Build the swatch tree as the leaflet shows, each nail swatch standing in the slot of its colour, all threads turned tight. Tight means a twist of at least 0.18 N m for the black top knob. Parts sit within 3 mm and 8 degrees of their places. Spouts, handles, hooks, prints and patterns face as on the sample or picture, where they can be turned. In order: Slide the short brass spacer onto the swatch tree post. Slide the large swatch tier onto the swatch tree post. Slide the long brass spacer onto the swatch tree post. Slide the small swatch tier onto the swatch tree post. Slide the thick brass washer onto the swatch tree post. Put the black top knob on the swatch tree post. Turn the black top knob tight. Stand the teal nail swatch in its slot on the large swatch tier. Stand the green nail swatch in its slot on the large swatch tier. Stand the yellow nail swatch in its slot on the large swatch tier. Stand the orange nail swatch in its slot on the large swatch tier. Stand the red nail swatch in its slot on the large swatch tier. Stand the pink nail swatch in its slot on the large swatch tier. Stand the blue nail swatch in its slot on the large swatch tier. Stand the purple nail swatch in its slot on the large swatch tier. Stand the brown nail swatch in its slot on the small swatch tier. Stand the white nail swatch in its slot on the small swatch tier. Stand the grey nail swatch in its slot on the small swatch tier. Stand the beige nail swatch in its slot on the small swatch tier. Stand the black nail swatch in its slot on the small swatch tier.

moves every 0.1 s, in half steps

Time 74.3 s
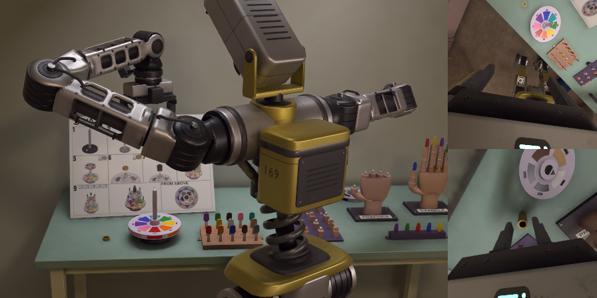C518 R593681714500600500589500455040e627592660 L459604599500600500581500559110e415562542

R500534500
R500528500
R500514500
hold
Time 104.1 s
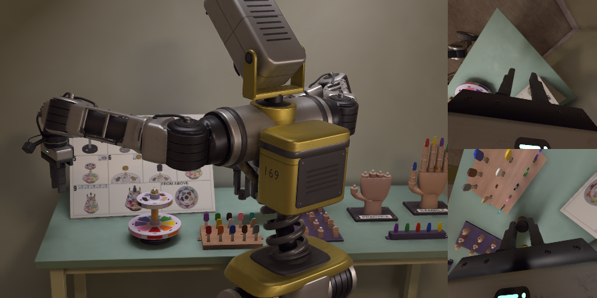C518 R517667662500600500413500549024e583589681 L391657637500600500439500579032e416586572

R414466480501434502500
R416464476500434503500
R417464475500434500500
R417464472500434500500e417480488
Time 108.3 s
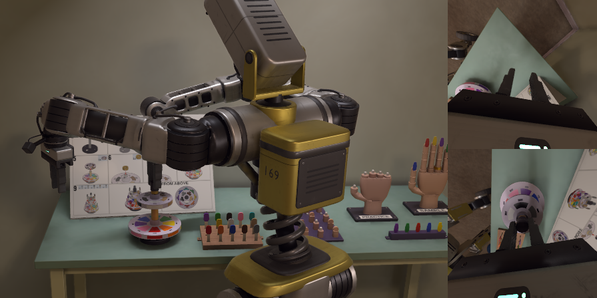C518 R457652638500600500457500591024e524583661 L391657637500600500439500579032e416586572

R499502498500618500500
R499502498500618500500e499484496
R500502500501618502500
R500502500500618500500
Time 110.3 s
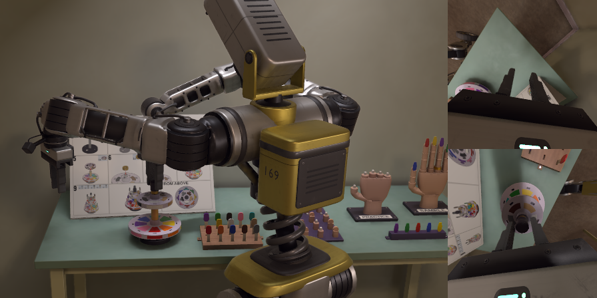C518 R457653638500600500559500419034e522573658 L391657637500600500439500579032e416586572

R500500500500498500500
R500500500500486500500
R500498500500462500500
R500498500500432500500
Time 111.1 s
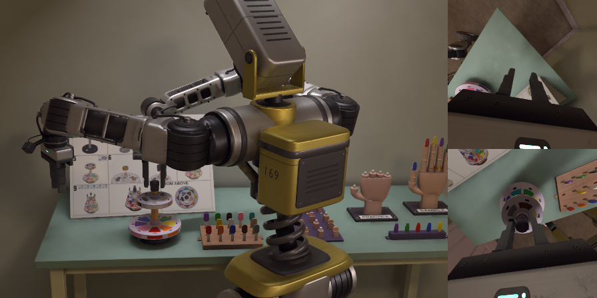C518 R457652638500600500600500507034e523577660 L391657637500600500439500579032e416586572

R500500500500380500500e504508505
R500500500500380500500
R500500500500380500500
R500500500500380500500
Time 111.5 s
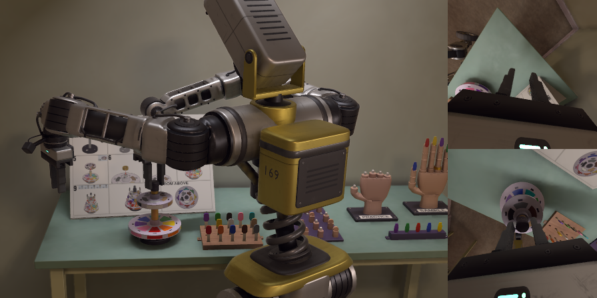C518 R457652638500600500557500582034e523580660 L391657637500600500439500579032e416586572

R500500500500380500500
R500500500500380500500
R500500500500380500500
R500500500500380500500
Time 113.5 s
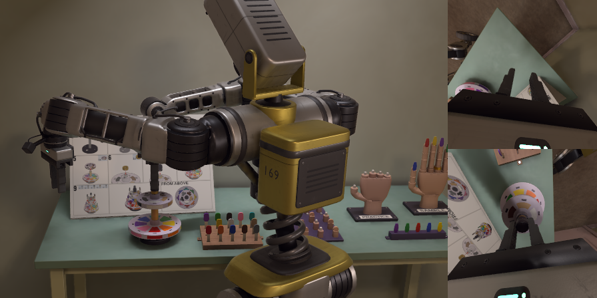C518 R457652638500600500512500401024e525588662 L391657637500600500439500579032e416586572

hold
R500500500500514500493
R500500500500538500504
R500500500500566500500
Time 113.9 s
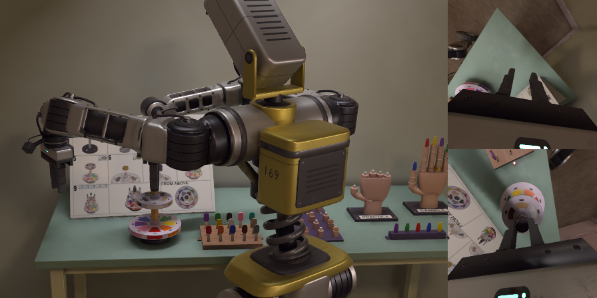C518 R457652638500600500493500400024e525588662 L391657637500600500439500579032e416586572

R500500500500596500500e499488498
R500500500500612500500
R500500500500618500500
R500500500500620500500
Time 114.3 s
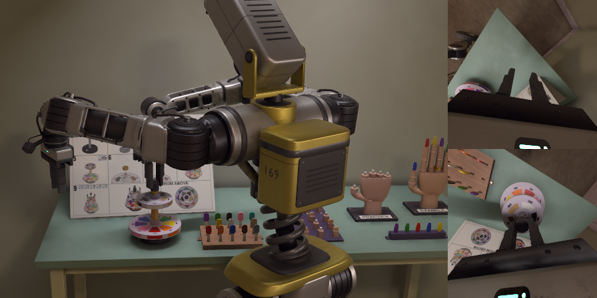C518 R457652638500600500422500437024e524586662 L391657637500600500439500579032e416586572

R500500500500620500500
R500500500500620500500
R500500500500620500500
R500500500500620500500
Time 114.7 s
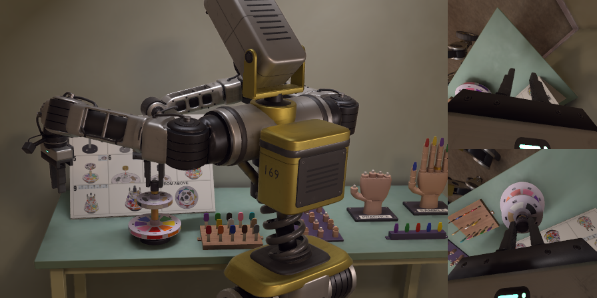C518 R457652638500600500402500521024e524585662 L391657637500600500439500579032e416586572

R500500500500620500500
R500500500500618500500
R500500500500618500500e496486495
R500500500500620500500
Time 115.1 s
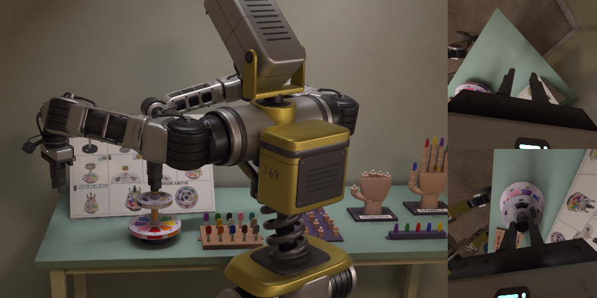C518 R457653638500600500453500588024e524583662 L391657637500600500439500579032e416586572

R500500500500620500500
R500500500500620500500
R500500500500620500500
R500500500500620500500
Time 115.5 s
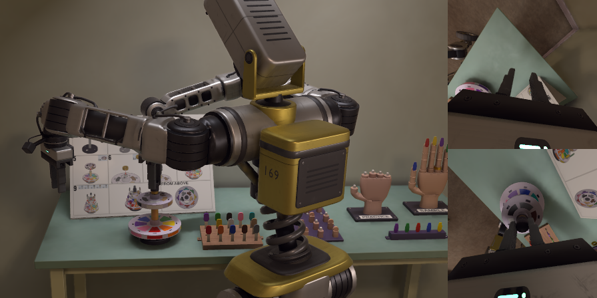C518 R457653638500600500539500592024e524581661 L391657637500600500439500579032e416586572

R500500500500620500500
R500500500500620500500
R500500500500620500500
R500500500500620500500
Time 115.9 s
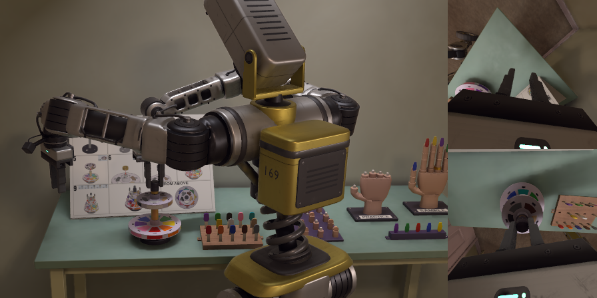C518 R457653638500600500596500528024e523579660 L391657637500600500439500579032e416586572

R500502500500618500500e496482493
R500500500500618500500
R500500500500620500500
R500500500500608500500
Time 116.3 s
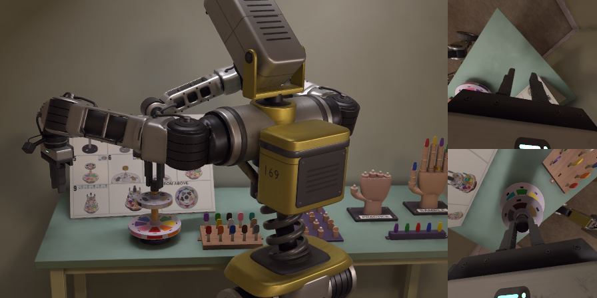C518 R457653638500600500584500445024e523575659 L391657637500600500439500579032e416586572

R500500500500582500500
R500500500500552500500
R500500500500524500500
hold
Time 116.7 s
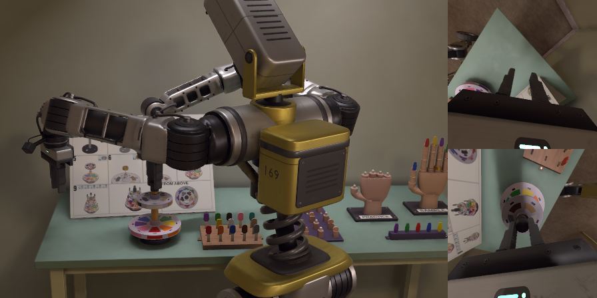C518 R457653638500600500562500421024e522574658 L391657637500600500439500579032e416586572

hold
R500500500500500500510
hold
hold
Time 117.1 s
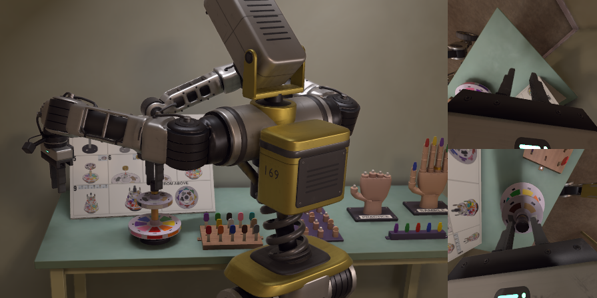C518 R457653638500600500561500421034e522574658 L391657637500600500439500579032e416586572

hold
R500500500500496500500
R500500500500476500500
R500500500500450500500
R500500500500418500500
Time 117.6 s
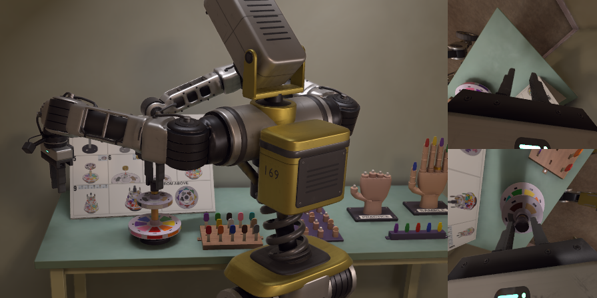C518 R457653638500600500575500434034e523575658 L391657637500600500439500579032e416586572

R500500500500394500500
R500500500500384500500
R500500500500382500500
R500500500500382500500
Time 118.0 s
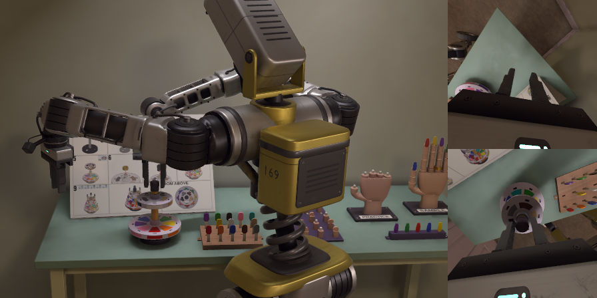C518 R457653638500600500600500509034e523578660 L391657637500600500439500579032e416586572

R500502500500382500500
R500500500500382500500
R500500500500382500500
R500500500500382500500
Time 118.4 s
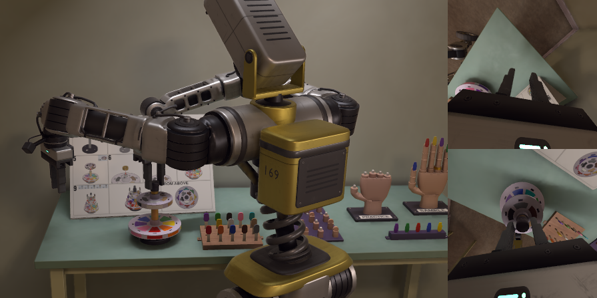C518 R457653638500600500557500582034e523581661 L391657637500600500439500579032e416586572

R500500500498386501500
R500500500498406501500
R500500500500432500484
R500500500500464500500
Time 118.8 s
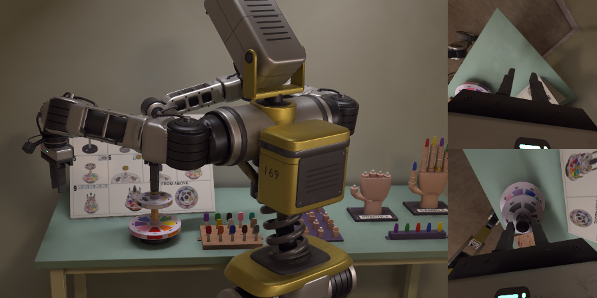C518 R457653638500600500491500600032e524583662 L391657637500600500439500579032e416586572

R500500500500488500500
R500500500500498500500
R500500500500504500500
R500500500500522500493
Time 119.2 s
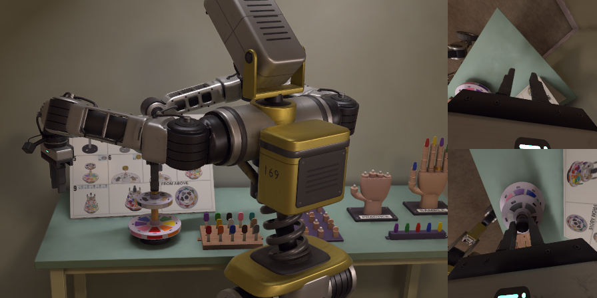C518 R457653638500600500487500599024e524583662 L391657637500600500439500579032e416586572

R500500500500544500504e497490497
R500500500500570500500
R500500500500590500500
R500500500500600500500
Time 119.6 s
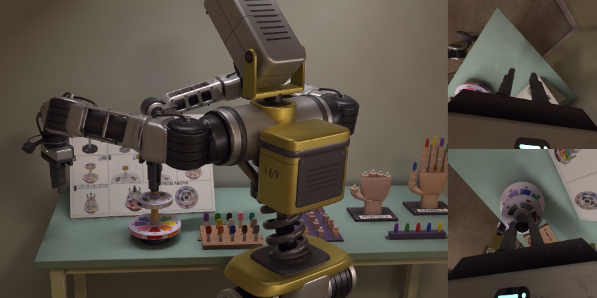C518 R457653638500600500534500594024e524581661 L391657637500600500439500579032e416586572

R500500500500602500500
R500500500500602500500
R500500500500602500500
R500500500500602500500
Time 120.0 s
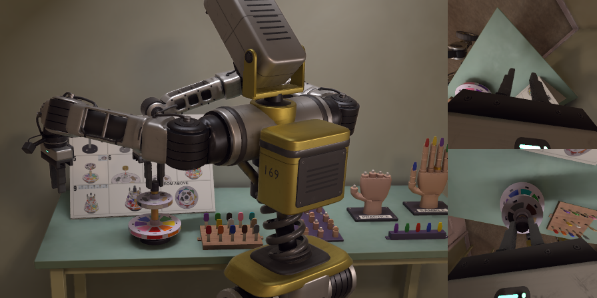C518 R457653638500600500589500545024e523579660 L391657637500600500439500579032e416586572

R500500500500602500500
R500500500500602500500e496482493
R500500500500600500500
R500500500500582500500
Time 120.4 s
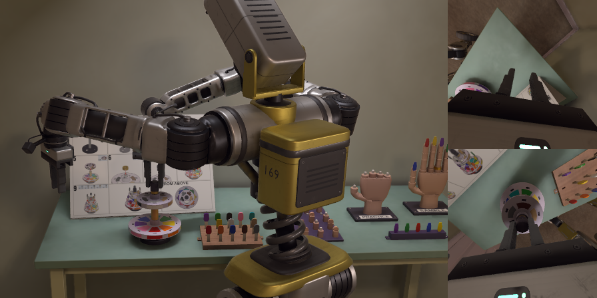C518 R457653638500600500596500473024e523576659 L391657637500600500439500579032e416586572

R500500500500560500500
R500500500500532500500
hold
hold
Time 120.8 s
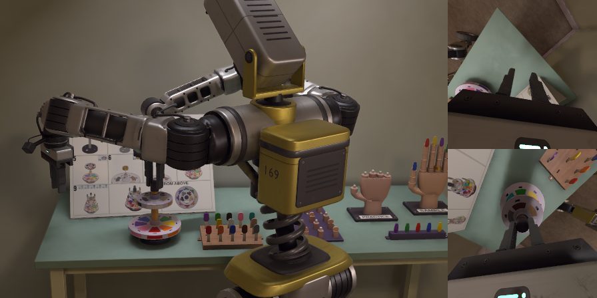C518 R457653638500600500585500447024e523575659 L391657637500600500439500579032e416586572

R500500500500500500510
hold
hold
hold
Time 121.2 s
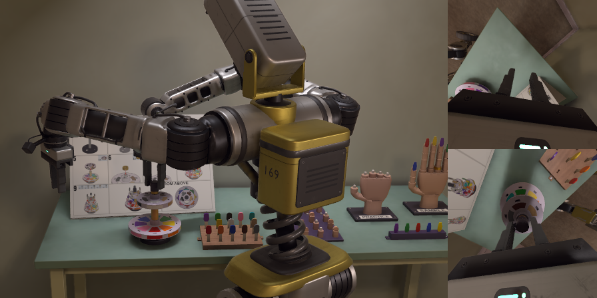C518 R457653638500600500585500447034e523575659 L391657637500600500439500579032e416586572

R500500500500496500500
R500500500500476500500
R500500500500450500500
R500500500500418500500
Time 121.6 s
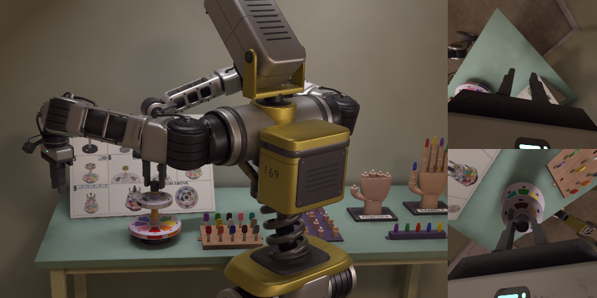C518 R457653638500600500596500471034e523576659 L391657637500600500439500579032e416586572

R500500500500396500500
R500500500500384500500
R500500500500382500500
R500500500500382500500
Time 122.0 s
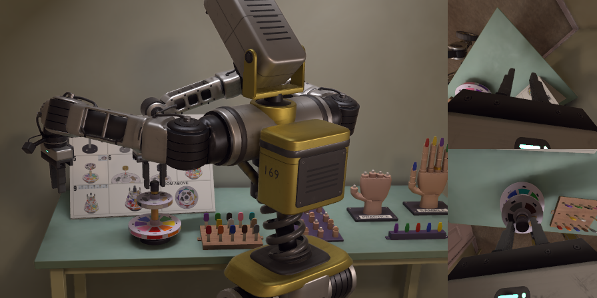C518 R457653638500600500585500552034e523579660 L391657637500600500439500579032e416586572

R500500500500382500500
R500502500500382500500
R500500500500382500500
R500500500500382500500
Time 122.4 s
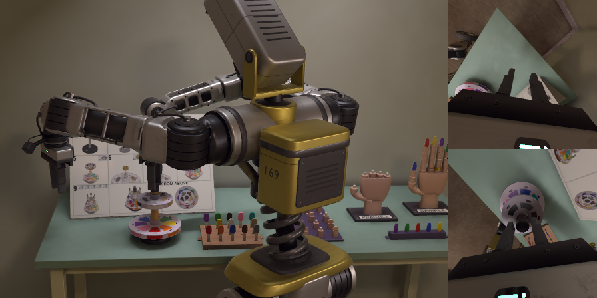C518 R457653638500600500515500599034e524582661 L391657637500600500439500579032e416586572

R500500500500386500500
R500500500500406500500
R500500500500432500484
R500500500500462500500
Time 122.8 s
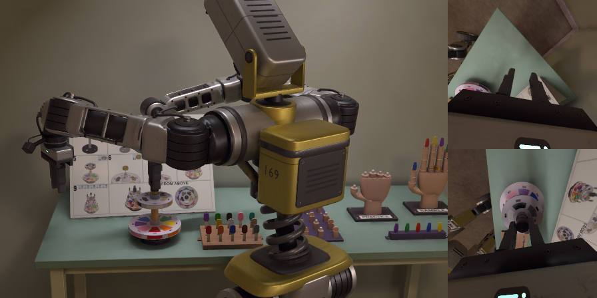C518 R457653638500600500455500589024e524584661 L391657637500600500439500579032e416586572

hold
hold
R500500500498504501493
R500500500498522501504
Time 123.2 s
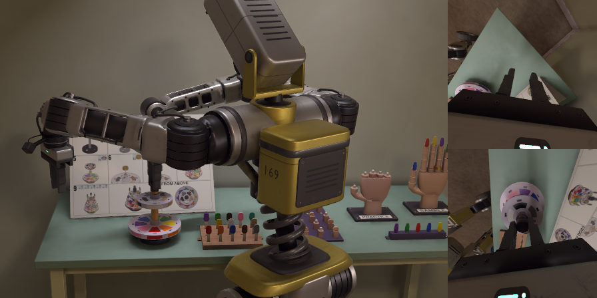C518 R457653638500600500455500589024e524584662 L391657637500600500439500579032e416586572

R500500500500544500500
R500500500500570500500e496488495
R500500500500590500500
R500500500500600500500
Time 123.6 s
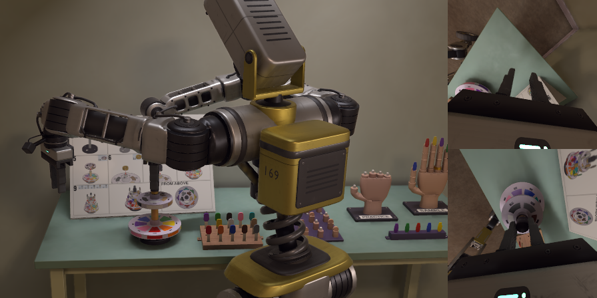C518 R457653638500600500509500600024e524582661 L391657637500600500439500579032e416586572

R500500500500602500500
R500500500500602500500
R500500500500602500500
R500500500500602500500
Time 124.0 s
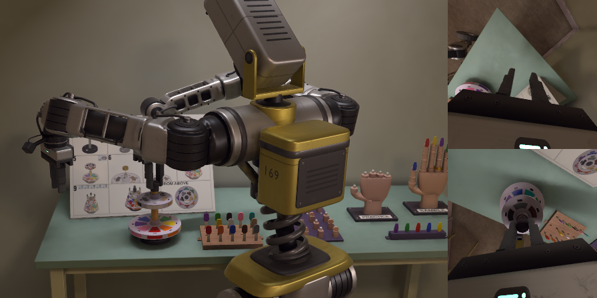C518 R457653638500600500575500567024e523580661 L391657637500600500439500579032e416586572

R500500500500602500500
R500500500500604500500
R499500498500600500500
R499500498500582500500
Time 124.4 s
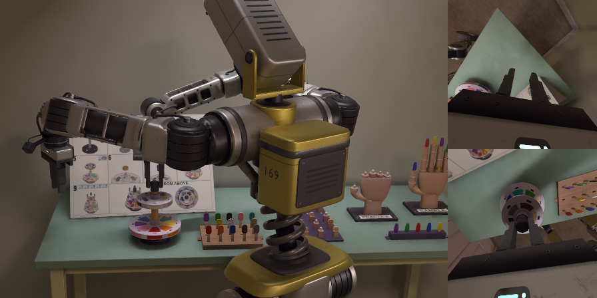C518 R457653638500600500600500499024e523578660 L391657637500600500439500579032e416586572

R499500498500558500500
R500500500500532500500
hold
hold
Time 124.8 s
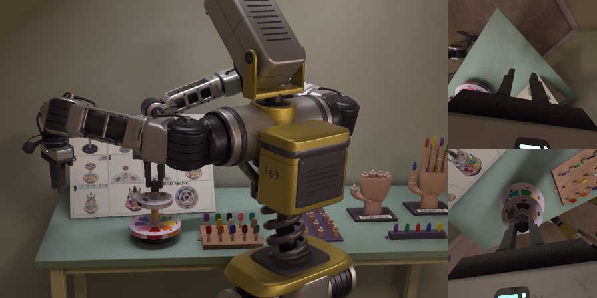C518 R457653638500600500598500479024e523577660 L391657637500600500439500579032e416586572

R499500498500500500510
hold
hold
hold
Re500490497
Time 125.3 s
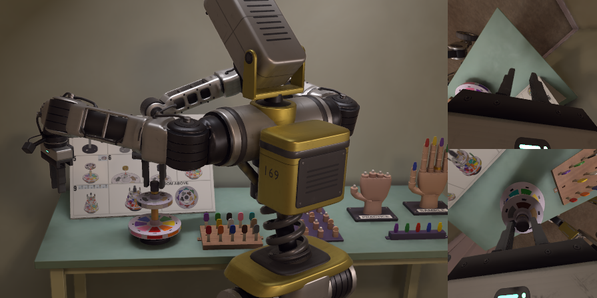C518 R457653638500600500598500479034e523577659 L391657637500600500439500579032e416586572

Re499480493
Re497476490
R500502500500496500500e495478488
R500500500500478500500e496488493
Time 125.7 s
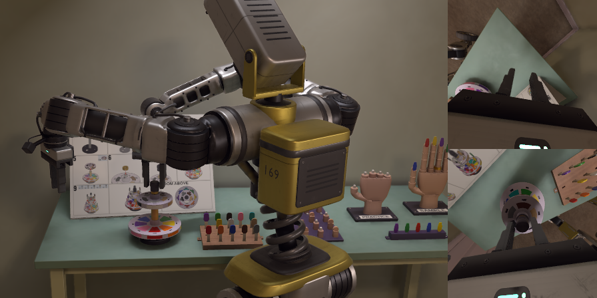C518 R457653638500600500598500480034e522573657 L391657637500600500439500579032e416586572

R500500500500454500500
R500498500500422500500
R501500502500396500500
R500500500500384500500
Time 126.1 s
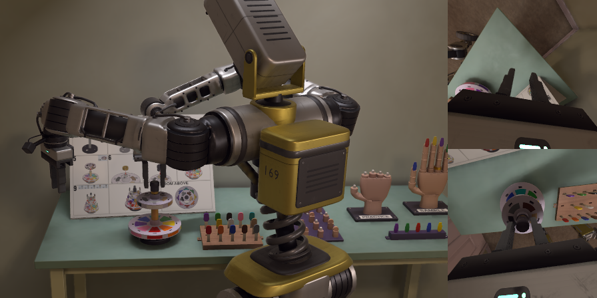C518 R457653638500600500594500533034e522575658 L391657637500600500439500579032e416586572

R500500500500382500500
R500500500500382500500
R501500502500382500500
R500500500500382500500
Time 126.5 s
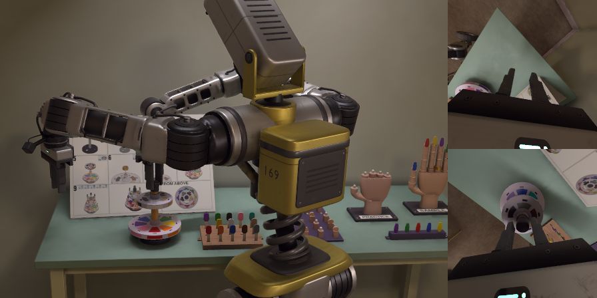C518 R457653638500600500536500593034e523578660 L391657637500600500439500579032e416586572

R500500500500382500500
R500500500500382500500
R500502500500382500500
R500502500500382500500e501504502
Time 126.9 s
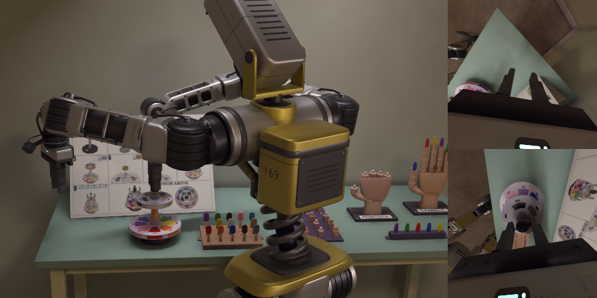C518 R457653638500600500452500587034e524581661 L391657637500600500439500579032e416586572

R500500500500382500500
R500498500500382500500
R500500500500382500500
R500500500499382498500
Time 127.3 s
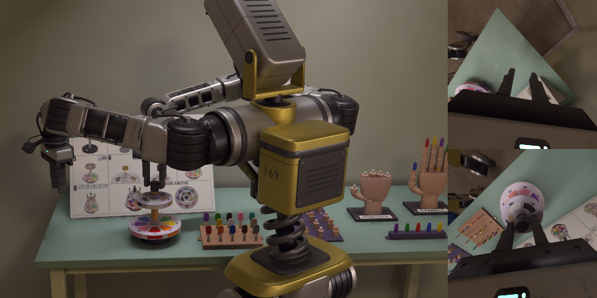C518 R457653638500600500402500519034e524583661 L391657637500600500439500579032e416586572

R500500500500382500500
R500500500500382500500
R500502500500382500500
R500500500500382500500
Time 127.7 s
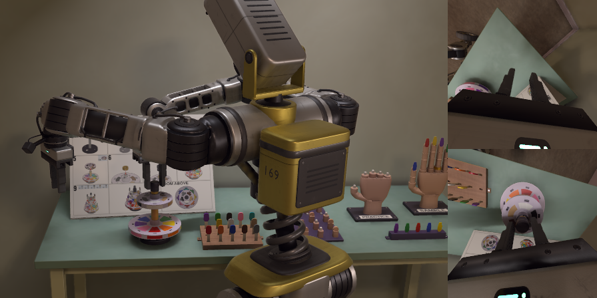C518 R457653638500600500422500437034e524585662 L391657637500600500439500579032e416586572

R500500500500382500500
R500500500500382500500
R500500500500386500500
R500500500500414500500
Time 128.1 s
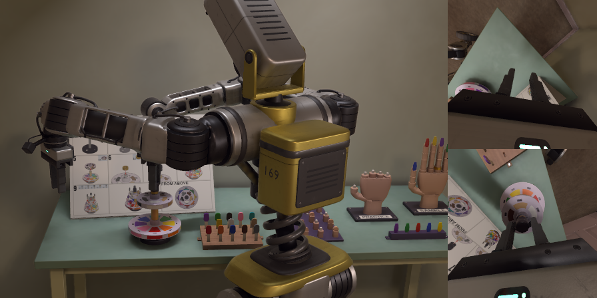C518 R457653638500600500497500400034e525587662 L391657637500600500439500579032e416586572

R500500500500446500500
R500500497500464500500
R502498496501474502484e505552503 Le500502500
R502498499e507562505
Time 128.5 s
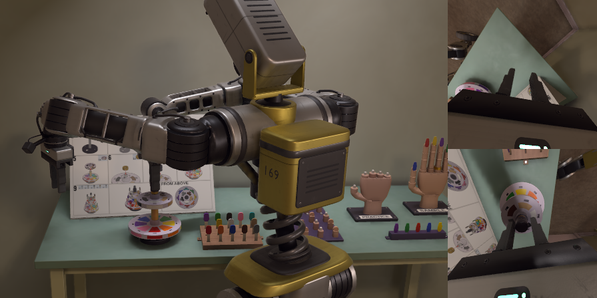C518 R457653638499600501529501404024e525591663 L391657637500600500439500579032e416586572

Re504530502
hold
R502502499499504498493
R500502500499524498504
